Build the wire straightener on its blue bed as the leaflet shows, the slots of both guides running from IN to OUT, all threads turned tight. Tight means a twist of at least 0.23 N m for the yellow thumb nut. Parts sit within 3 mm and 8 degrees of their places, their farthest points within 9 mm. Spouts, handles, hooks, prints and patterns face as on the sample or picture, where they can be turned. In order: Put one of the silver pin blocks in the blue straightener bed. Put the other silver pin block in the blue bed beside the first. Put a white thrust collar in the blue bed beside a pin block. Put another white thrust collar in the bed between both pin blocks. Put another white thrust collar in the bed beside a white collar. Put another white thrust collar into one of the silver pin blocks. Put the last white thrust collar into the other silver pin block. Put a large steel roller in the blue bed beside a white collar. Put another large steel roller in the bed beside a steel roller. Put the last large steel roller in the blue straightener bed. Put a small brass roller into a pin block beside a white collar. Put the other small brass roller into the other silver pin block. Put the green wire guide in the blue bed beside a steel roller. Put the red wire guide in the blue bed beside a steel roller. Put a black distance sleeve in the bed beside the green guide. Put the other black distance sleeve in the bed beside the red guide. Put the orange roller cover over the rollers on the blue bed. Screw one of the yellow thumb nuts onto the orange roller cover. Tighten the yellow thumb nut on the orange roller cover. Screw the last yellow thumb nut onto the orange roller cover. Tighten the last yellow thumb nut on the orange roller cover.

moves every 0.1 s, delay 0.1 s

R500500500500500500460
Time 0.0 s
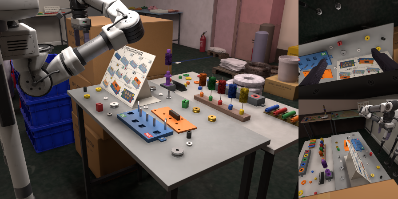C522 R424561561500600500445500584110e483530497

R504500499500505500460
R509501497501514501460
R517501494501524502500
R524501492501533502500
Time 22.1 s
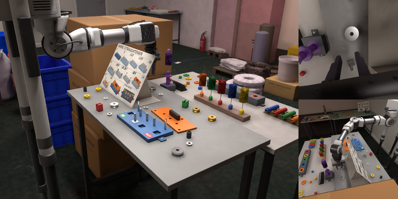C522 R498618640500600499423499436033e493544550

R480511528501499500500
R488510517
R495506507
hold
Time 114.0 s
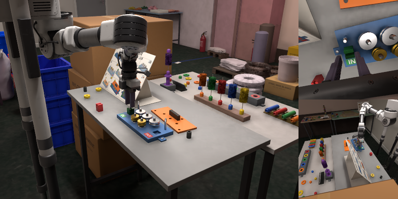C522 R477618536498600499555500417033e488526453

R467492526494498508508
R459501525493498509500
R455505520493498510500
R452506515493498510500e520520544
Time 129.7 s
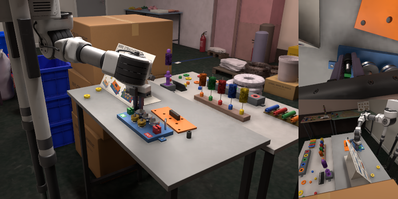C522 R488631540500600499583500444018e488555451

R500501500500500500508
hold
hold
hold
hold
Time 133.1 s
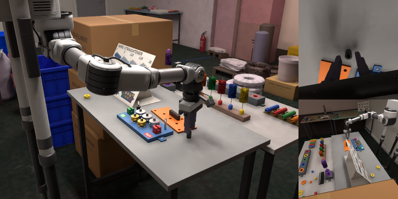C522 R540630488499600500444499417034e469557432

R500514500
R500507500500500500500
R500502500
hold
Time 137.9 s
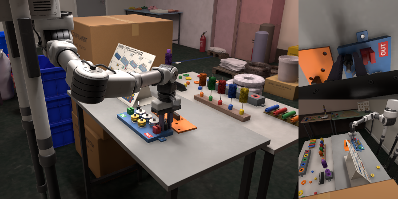C522 R517631496499600500416500445025e460558426

R500483500
R500470500
R500460501
R504465511500501500500
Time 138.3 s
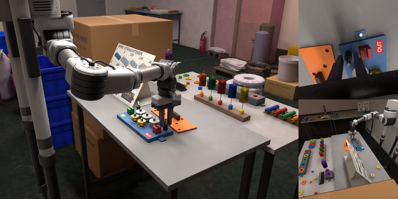C522 R517622496500600500416500445025e460553425

R510480529500503500500
R516496544500504500511
R518507551500505500500
R518513550500505500500
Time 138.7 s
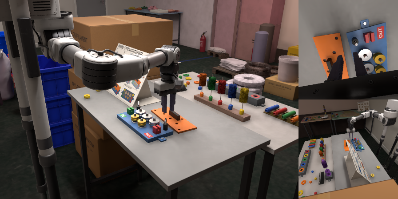C522 R522615510500600500414500449025e474551435

R517515547500505500500
R513516537500504500500e525513530
R508516523
R503513510
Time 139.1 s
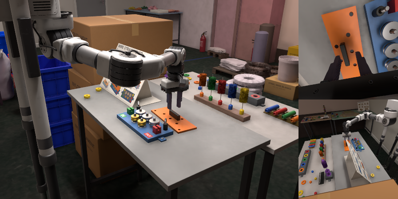C522 R528622527499600500411499455036e486556448

hold
hold
R500500500
hold
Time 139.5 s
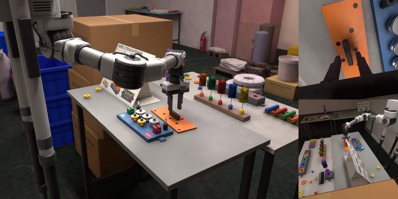C522 R529624529499600500411499455036e486557448

R500504500
R500512500
R500518500
R500520500
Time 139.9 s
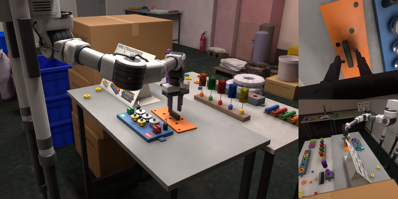C522 R529629529499600500411499455036e486559449

R501516500500499500484
R500509500
R500503500500500499464
hold
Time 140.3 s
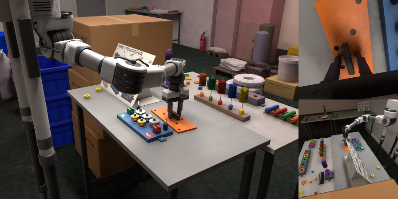C522 R529633529500600500411500454036e486561449

hold
hold
hold
hold
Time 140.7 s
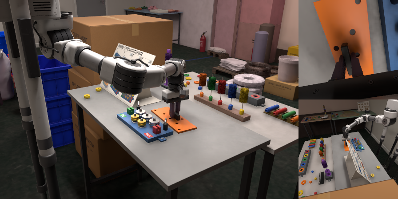C522 R529633529500600500411500454014e486561449

R500494500
R500483500
R498470499500497500500
R496460498500491500500
R493460497500482500500
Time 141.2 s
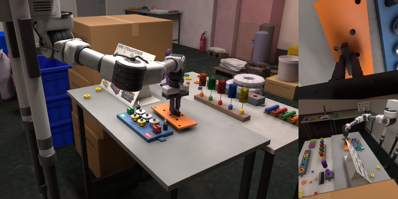C522 R528625528500600500413500451014e486555447

R489469495500471500500
R486480493500462500500e492489489
R485487493500459500500e492493490
R485491493499459500500e492495490
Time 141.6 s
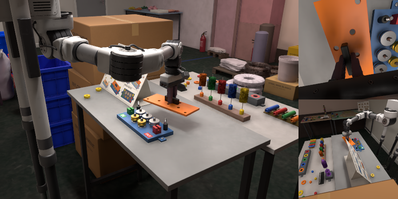C522 R524613526500600500443500418014e483549443

R484494492499458500500e492496491
R484496492500457501500e491495490
R484498492500457501500
R484497493500457500500
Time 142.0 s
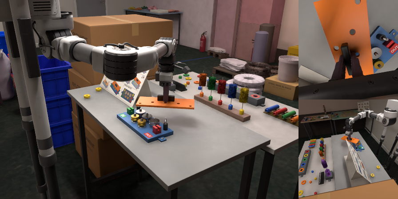C522 R517610523500600500501500400014e479547439

R484497493500457500500
R484497492500457500500
R484498492500457500500
R483498492500457500500
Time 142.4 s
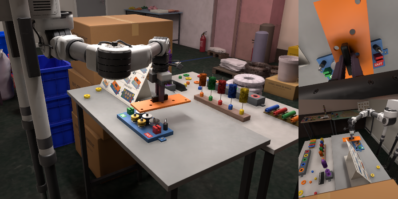C522 R510609520500600500560500420014e474545435

R484497492500457500500
R484497493500457500500e489499491
R484497493499457500500e490500491
R484498493499458500500
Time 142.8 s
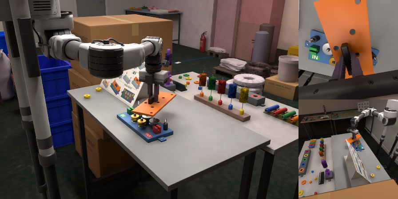C522 R503609517500600500596500471014e470544431

R485498493500459500500
R486500493500461501500
R487500493500463501500
R489502494500470500500
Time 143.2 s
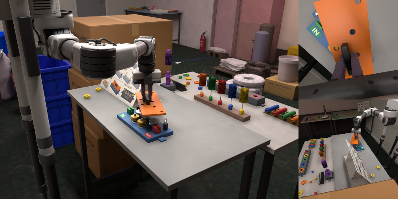C522 R497608514500600500596500529014e465542428

R492504496500478500500
R495504498500487500500
hold
hold
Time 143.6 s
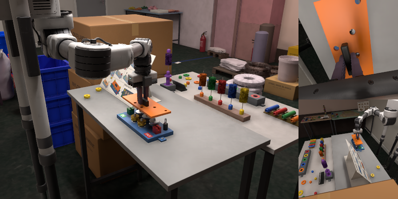C522 R494610513500600500584500555014e463542427

R500499500500500500500
hold
hold
R500508500
R500516500
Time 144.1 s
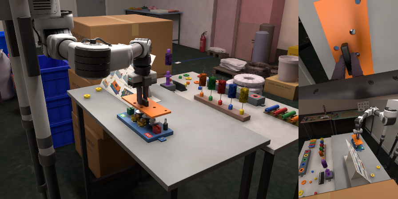C522 R494611513500600500583500555014e463543427

R500516500e501512501
R500512500
R500510500
R500511500
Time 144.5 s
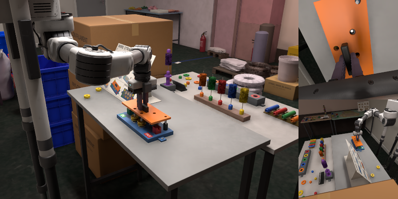C522 R494617513500600500584500555014e464547427

R500513500
R500513500
R500508500
hold
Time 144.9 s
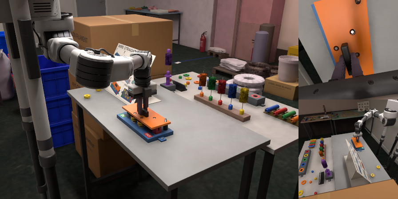C522 R494622513500600500584500555014e464549427

hold
R500500500500500500510
R500500500500500500508
hold
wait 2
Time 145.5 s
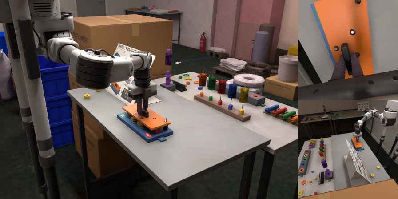C522 R494622513500600500584500555022e464549427

hold
R500499500
R500490500
R499480501500499500500
R496471506500496500500
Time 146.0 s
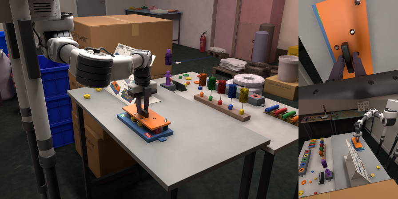C522 R494618513500600500583500555022e464547427

R492469514500493500526
R484481528500486500500
R477497540500480500500e535503528
R474505546500477500500e542508538
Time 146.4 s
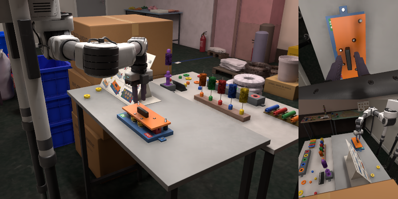C522 R488610524500600500571500570045e473543434

R474506547500476500500e543508543
R473506546500476500500
R473506546500477500500
R474506546500477500500
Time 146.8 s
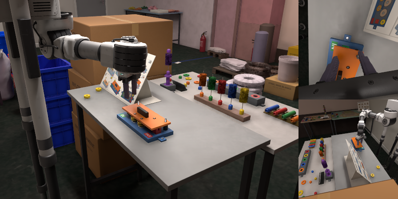C522 R477612543501600499543500590048e491546454

R473506546500476500500
R470506543500476501500
R466505540501476501500e519509559
R461505535501476500500e514511559
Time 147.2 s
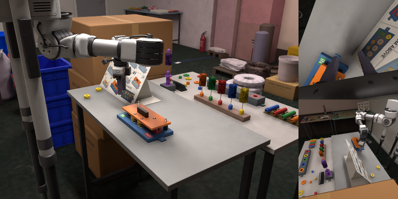C522 R464615562500600499509501600048e503548480

R457506531501477500500
R455506528500477500500
R454506527500477500500
R454505526500476500500
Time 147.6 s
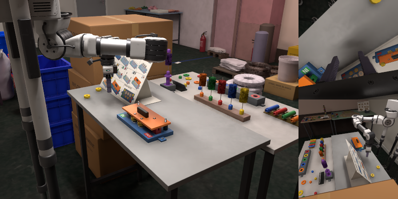C522 R445617575501600499475501597048e506551507

R454506526500476501500
R454506526500477501500e485508562
R454506526500478500500e481510560
R460511523501480500500
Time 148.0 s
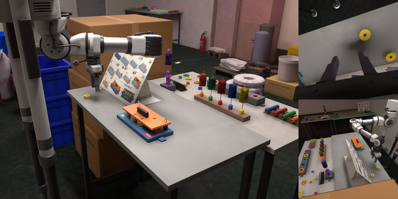C522 R426620586501600499444501583048e500554534

R468518519501483500500
R481520511500490501500
R492517504500496501500
R498510501
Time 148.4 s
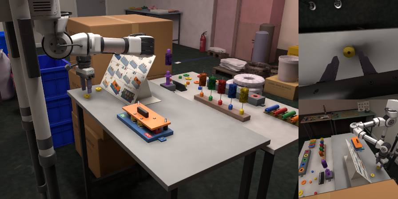C522 R417627591500600499431501572048e495557545

hold
hold
hold
R501506500500499500500
R500512501500497500500
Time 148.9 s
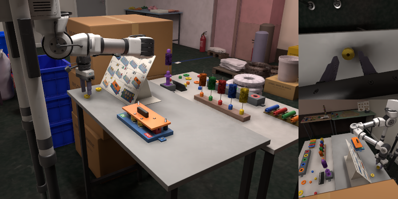C522 R416629591500600500431500572048e495558545

R500515501
R500513500500499500490
R500509500
R500505500
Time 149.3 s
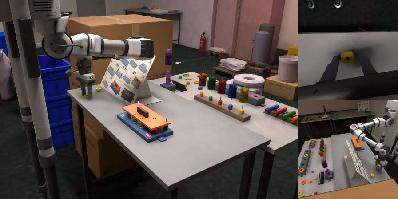C522 R416634591500600500429501570048e494560545

hold
hold
R500500500501500500462
hold
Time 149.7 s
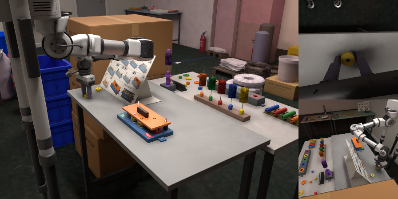C522 R416635591500600500429500570033e494561545

R500500500500500500500
hold
R500499500
R502490498
R506481496
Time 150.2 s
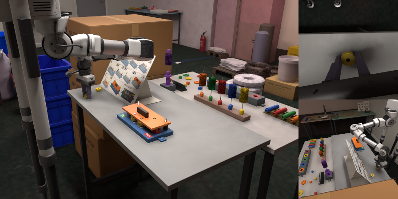C522 R417634591500600500429500570032e494560545

R516476489500498500500e512486481
R526477481500496500500e518485466
R536482475500496500500
R541487472500495500500
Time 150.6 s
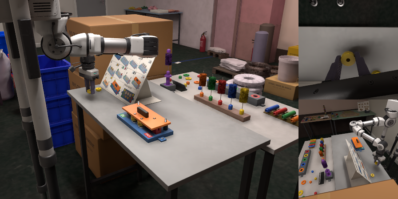C522 R427624584500600501426500567032e501553532

R542491470499495500500
R542491470499495499500
R543491470499495499500
R543491470500494500500e501485433
